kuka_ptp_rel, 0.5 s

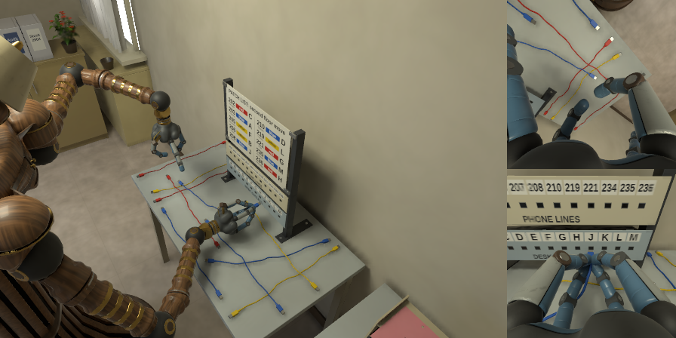R joints 37 35 -97 93 123 50 47, 806 47 885, 98 19 0, 14 -70 -70, 2, tips 0 -11 177, 11 0 177, 0 10 177, -12 0 178. L joints 76 97 -94 124 94 -83 55, 540 389 1026, 0 0 -100, -99 -14 0, 20, tips 0 20 163, 146 0 157, 0 -20 163, -146 0 157. Torso joints 327. Base. Camera 365 -934 2049, 31 69 -65, 92 -40 2

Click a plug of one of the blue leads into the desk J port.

R: PTP_REL {A1 -3.50, A2 1.25, A3 2.60, A4 -1.41, A5 3.96, A6 2.10, A7 -5.59}
R: GRIP(0.0)
L: GRIP(20.3)
